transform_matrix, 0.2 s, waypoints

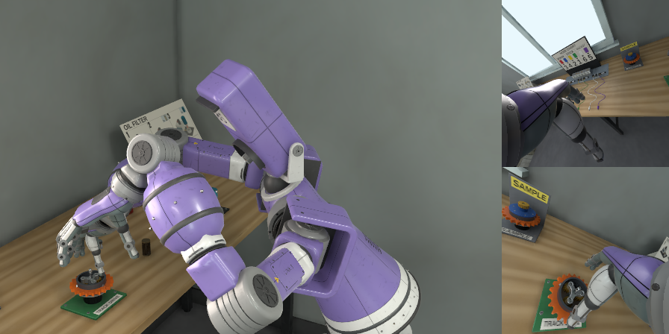R 575 -118 122, 5 0 -100, 61 -79 3, 96, tips 15 -12 123, 24 105 124, 7 106 126, -10 41 66. L 463 308 380, 0 0 -100, -100 0 0, 96, tips 15 12 123, 21 -106 124, 4 -106 125, -13 -107 122. Base. Camera 267 1314 933, -7 -93 -36, -100 7 1
right matrix: 0.793 0.607 0.053 0.575 0.608 -0.794 -0.003 -0.118 0.041 0.035 -0.999 0.122; gripper: 0.096; thumb: 0.015 -0.012 0.123; index: 0.024 0.105 0.124; middle: 0.007 0.106 0.126; ring: -0.010 0.041 0.066
left matrix: 0.000 -1.000 0.002 0.463 -1.000 0.000 -0.002 0.308 0.002 -0.002 -1.000 0.380; gripper: 0.096; thumb: 0.015 0.012 0.123; index: 0.021 -0.106 0.124; middle: 0.004 -0.106 0.125; ring: -0.013 -0.107 0.122
base: 0.000 0.000 0.000

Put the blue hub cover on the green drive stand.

right matrix: 0.793 0.607 0.054 0.571 0.607 -0.794 0.003 -0.125 0.044 0.030 -0.999 0.139; gripper: 0.085; thumb: 0.015 -0.002 0.125; index: 0.024 0.092 0.126; middle: 0.007 0.096 0.126
left matrix: 0.000 -1.000 0.000 0.463 -1.000 0.000 -0.001 0.309 0.001 0.000 -1.000 0.380
base: 0.000 -0.001 0.000
